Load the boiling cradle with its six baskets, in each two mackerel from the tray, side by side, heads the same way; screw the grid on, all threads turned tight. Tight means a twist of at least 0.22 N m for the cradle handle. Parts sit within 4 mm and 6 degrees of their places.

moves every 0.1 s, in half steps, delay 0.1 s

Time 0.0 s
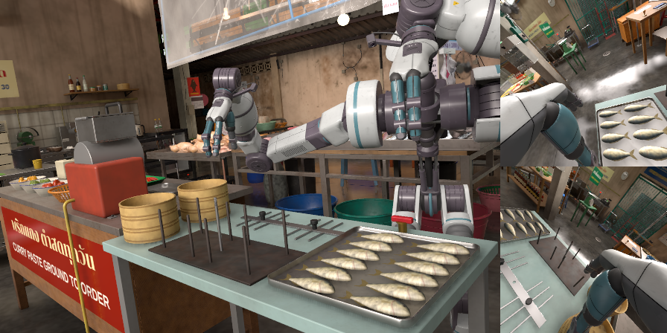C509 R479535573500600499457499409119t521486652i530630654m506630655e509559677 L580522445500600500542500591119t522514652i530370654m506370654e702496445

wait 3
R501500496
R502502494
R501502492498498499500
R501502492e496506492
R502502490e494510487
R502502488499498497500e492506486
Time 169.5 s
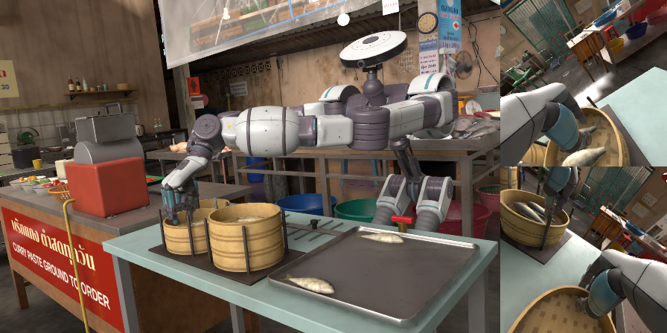C509 R439589581500600499429500430018t522538653i530577655m505577654e480524713 L450574520499600501571500571009t521463653i523421655m509446593e585528530

L502472499
L500488500
L499492498
hold
L500498500
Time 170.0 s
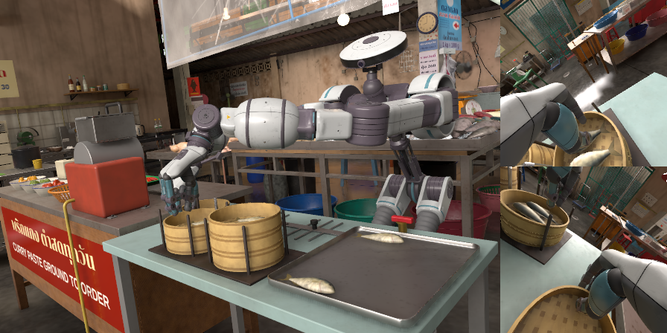C509 R439589581500600499429500430018t522538653i530577655m505577654e480524713 L450568520499600501571500571009t521463653i523421655m509446593e584525530

hold
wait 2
Rt500503500i500496500m501497500 Lt500503500i500497500
Rt500505500i500495500m501496500 Lt500507500i499493500
Ri500495500m500496500 Lt500507500i499493500
Rt500504500i500495500m500496500
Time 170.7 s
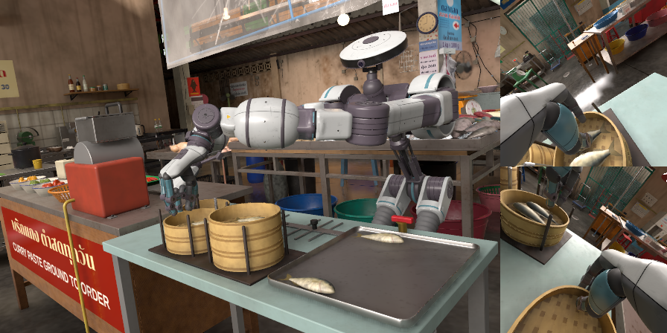C509 R439589581500600499429500430013t522541653i530574655m506575654e480524713 L450568520499600500571500571013t521466653i523418655m509446593e584525530

Rt500504500i500495500m500496500
Rt500504500i500494500m500496500 Li500499500
Rt500504500i500495499m500496500
Rt500499500i500499499m500496500
Rm500496500
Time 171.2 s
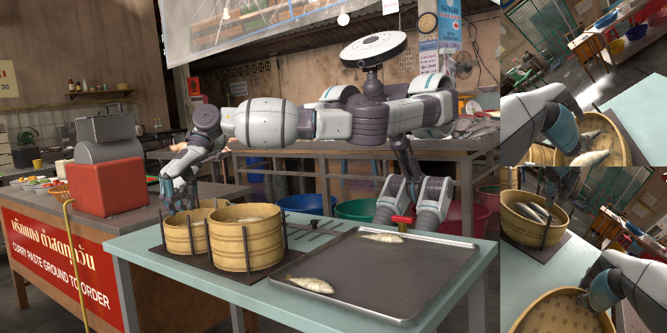C509 R439589581500600499429500430002t522545654i530567655m506568654e480524713 L450568520499600500571500571020t521470653i523414655m509446593e584525530

Rt501514496i499490497m500498499
Rt503528489i499482493m500494496
Rt504538483i499475489m501491494
Rm501490494 L502494499
L505482496
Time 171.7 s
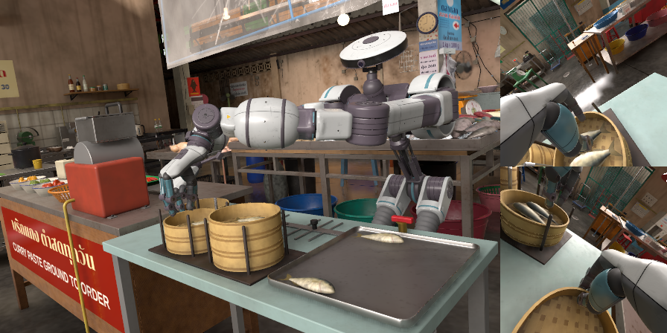C509 R439589581500600499429500430000t521548653i529565655m506567654e480524713 L450568520499600500571500571020t521470653i523413655m509446593e584525530

R500494500 L516464484e516476484
R500480500i500476488 L532446466
R501456494 L551438448
R501430486 L565444434
R501412470e496468473 L574460423502502499500e568486441
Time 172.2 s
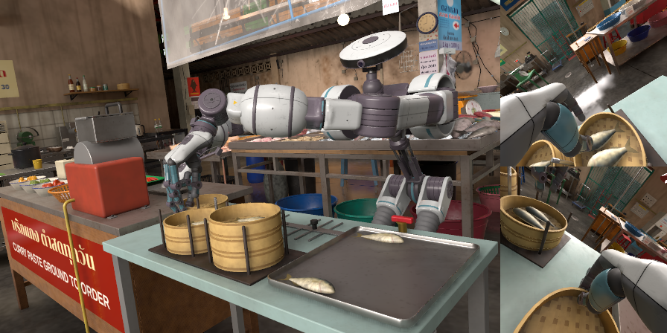C509 R439583580500600499429499430000t521548653i529565654m506567654e480523713 L457557513499600500571501571020t521470653i523413655m509446593e590520525

R501404450e492462452 L578472418e574490442
R503412431e490464431 L578480415e576496445
R504424417e490468415 L578488415e575500449
R505440405 L580496414e577506452
R505452395501500502500 L581502416e580508455
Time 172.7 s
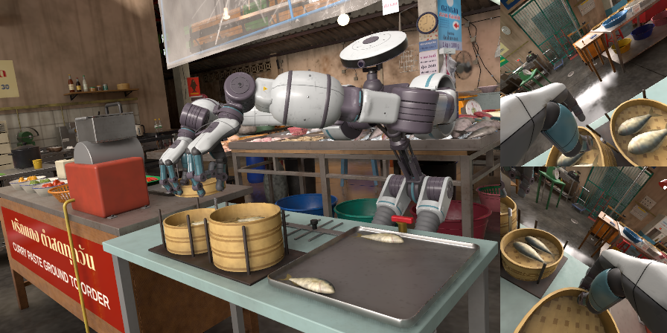C509 R439562565500600499429500430000t521548653i529565654m506567654e478515700 L477551492499600500571500570020t521470653i523413655m509446593e608518510

R505466390 L581508416e581512460
R505476387 L579516417e575516465
R505484387 L579522417e577518468
R504490385 L578526418500502500500e574518470
R504496385 L578530418e574518473
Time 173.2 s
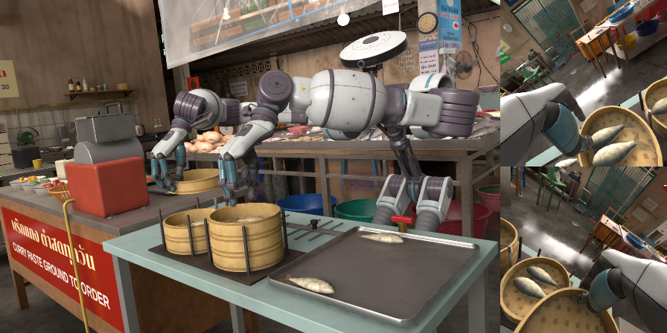C509 R441554537500600500429500430000t521548653i529565654m506567654e478509672 L497554470499600500571500570020t521470653i523413655m509446593e628521500

R506500384 L576534419
R505506392 L576544422
R502508402 L571548423
R500508425 L570556427e557524487
R501506450 L565564434500502500500
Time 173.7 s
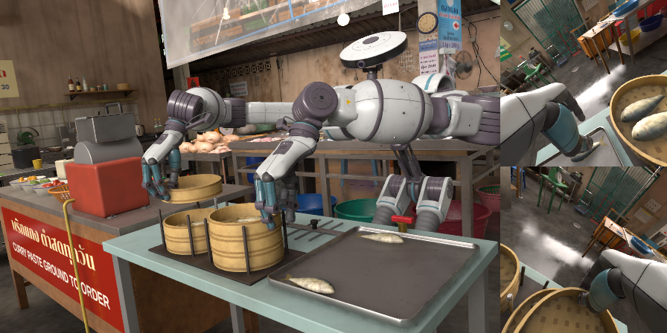C509 R442555510501600500429501430000t521548653i529565654m506567654e485510643 L516564450499600500572500570020t521470653i523413655m509446593e645528495

R500502474 L552566447
R500502490 L536566465
R499502496t506535483i499476488m500490495 L519548479
L510532490
L503514497
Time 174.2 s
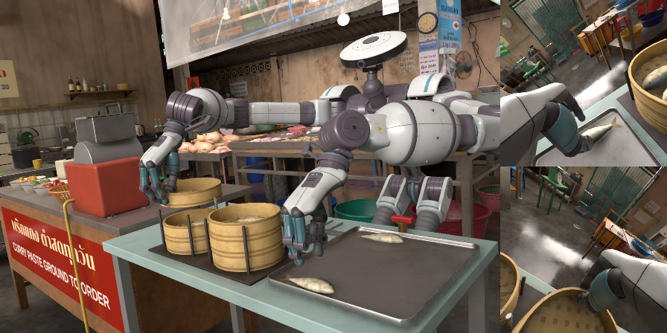C509 R442555504500600500429500430000t521548653i530565655m506567654e489511635 L526579440499600500572500569020t521470653i523413655m509446593e655535493

R500500500 L500508500
L500502500
hold
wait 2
R502502499497500500500 L501512502
R505508496494500499500 L500528503e500506500
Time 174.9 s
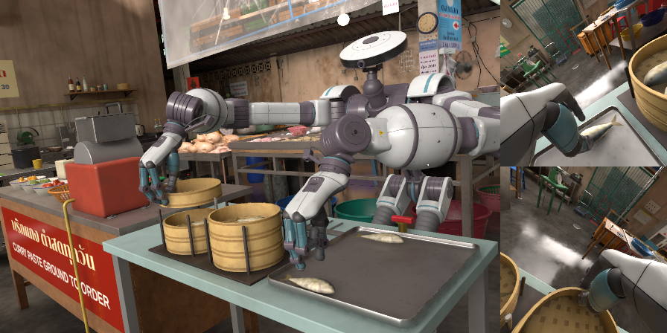C509 R442555504500600500429500430000t522548653i531565655m505567654e489511635 L526581440499600500572500569020t521470653i523413655m509446593e655536493

R503514495 L500542503
R503520495 L500544503
R502524496e500508500 L505538506
R502530499e499506506 L509528508
R500532500 L517514512
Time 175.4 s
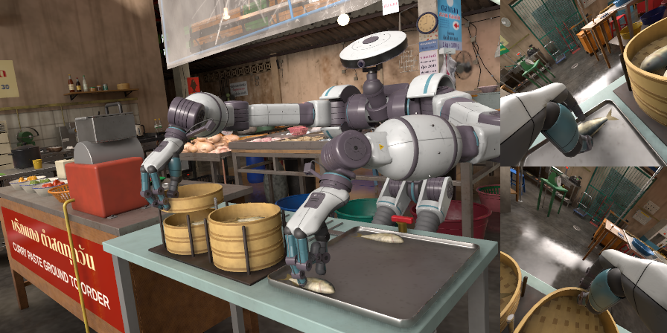C509 R443559503500600497429498430000t522548653i531565655m505567654e488513635 L526590441499600500572500569020t521470653i523413655m509446593e656539494

R501536502 L520508515
R501534502 L524504514
R500524500 L519496510
R499512498 L514480499
R500506500 L508464494
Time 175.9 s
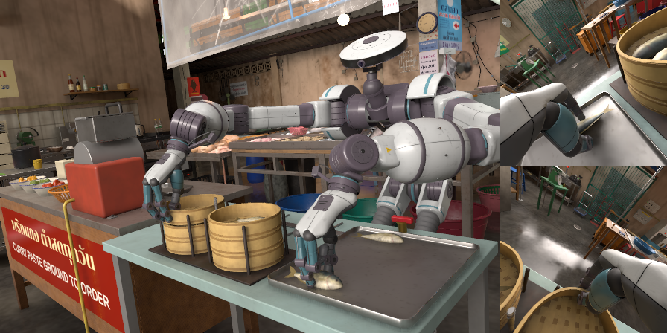C509 R443567503500600497429498430000t522548653i531565655m505567654e488516636 L531591444499600500572501569020t521470653i522413655m509446593e662541493

L504464492
L502478496e499484498
L500490497
Rt505535484i497475487 L502494499
hold
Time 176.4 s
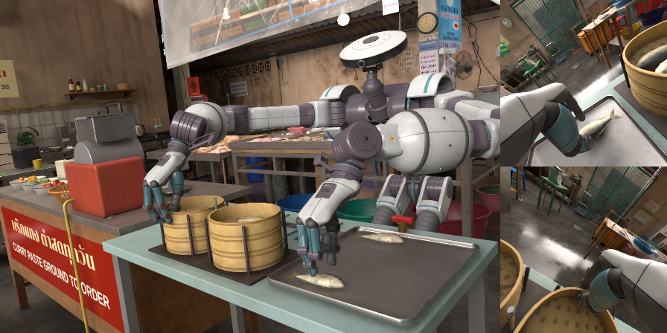C509 R443568503500600497429498430000t522548653i531565655m505567654e488517636 L532585442499600500572501569020t521470653i523413655m509446593e663537493

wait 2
Rt502518494i498487495m501495498
Rt500501500i499500500m500499500
Rt500499500i500501500m500501500
hold
Rt500500499i501500499m500501499
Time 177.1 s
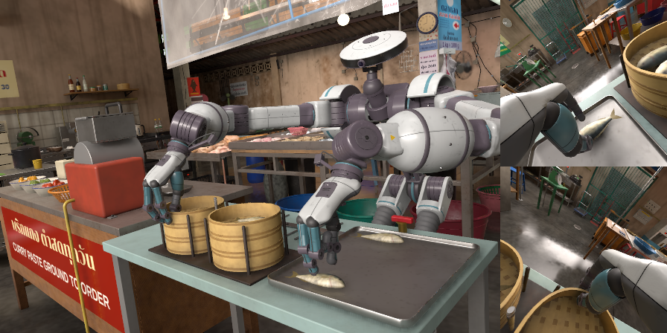C509 R443568503500600497429498430002t521545654i530566655m505568654e488517636 L533585442499600500572500569020t521470653i523413655m509446593e663537493

Rt500500499i500501499
Rt500496500i500505500m500505500
Rt500492500i500512500m500509501
Rt500490500i499513500m500511501
Rt500490500i499512500m500511500
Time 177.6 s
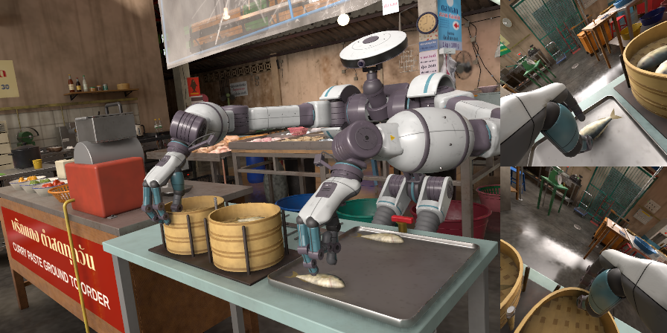C509 R443568503500600497429498430012t521541653i531572654m505574654e488517636 L533585442499600500572500569020t521470653i523413655m509446593e663537493

Ri499508500
hold
hold
hold
R500492500
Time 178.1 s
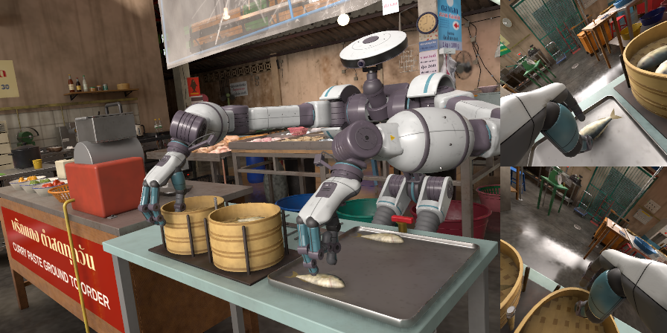C509 R443568503500600497429498430033t521531653i530585654m505585654e488517636 L533585442499600500572500569020t521470653i523413655m509446593e663537493

R500480500 L500502497500496500500
R500462503 L499504496500490500500
R501448507 L501506494500486500500
R503442529e490468532 L500508497500486500500
R506446557e478468565 L500512497
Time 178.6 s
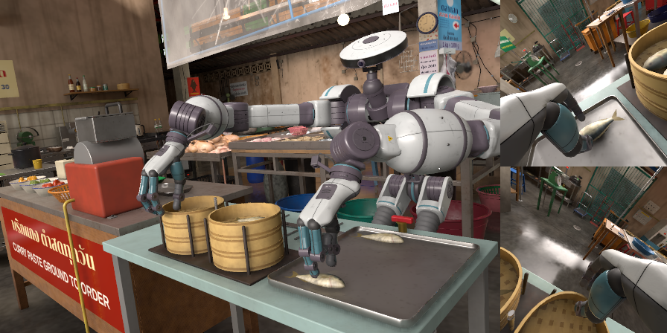C509 R443560504500600497429498430033t521531653i530585654m505585654e488514636 L533586441499600501567500574020t521470653i523413655m509446593e662537493

R507456587e468474591 L500520500500496500500
R508468605e467486608 L500524500
R510480613502500499500e470488615 L500528500
R511490615 L502524499
R511496615 L500516500
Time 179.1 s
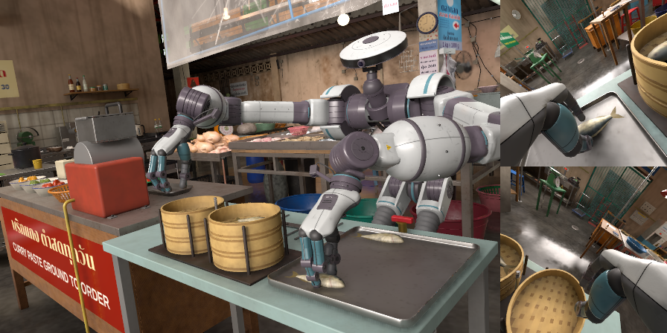C509 R445551527499600497429497430033t521531653i530585654m505585654e481508659 L533591441499600501565500576020t521470653i523413655m509446593e662540493

R513502616503500497500
R511506615e492502610
R510510613e498504611 Lt501501500
R511514615503500497500e502510610
R511518615e508510610
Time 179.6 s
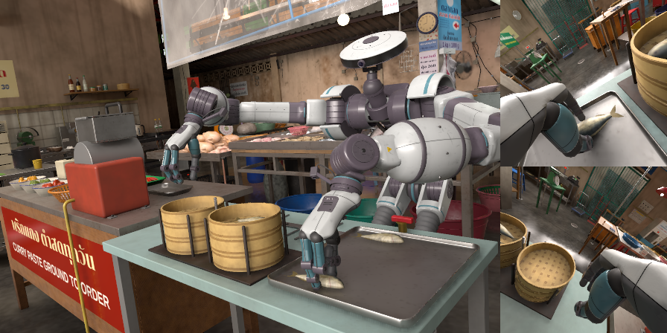C509 R448552556499600497429497430033t521531653i530585654m505585654e478509688 L533592441498600500565501576020t521470653i523413655m509446593e662540493

R511518615 L500508500500500497500
R512516612503498497500
R512518606 Lt500501500
R509518593
R506516570 L502508499t499500500
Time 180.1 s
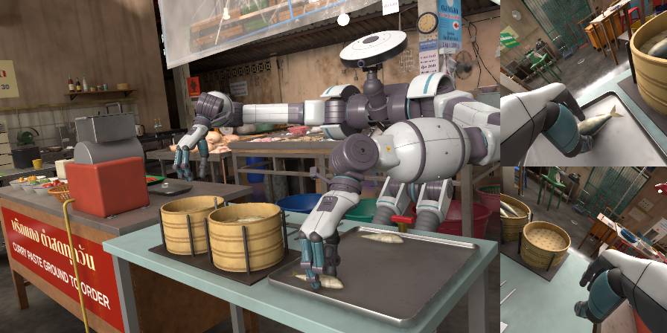C509 R451556584499600499429499429033t521531653i530585654m505585654e481513716 L533592441499600500565501576021t522471653i522413655m509446593e661540493

R504512543
R502508522503500500500 Li499500500
R500504510
hold
R498502501 Lt501500500
